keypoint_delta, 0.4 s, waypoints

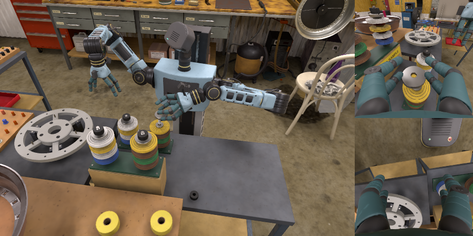R -342 625 897, 0 100 0, 96 0 -29, 112, tips 19 -66 131, 19 66 131, -19 66 131, -19 -66 131. L -63 600 713, -93 31 -19, -20 0 98, 43, tips 19 29 131, 19 -29 131, -19 -31 132, -19 31 131. Base. Camera 1610, 0 67 74, 100 -1 0

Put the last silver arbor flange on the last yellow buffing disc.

R500500500 L492520493503500525490501523t500500500i500500500m500517496r500482496 B500500500
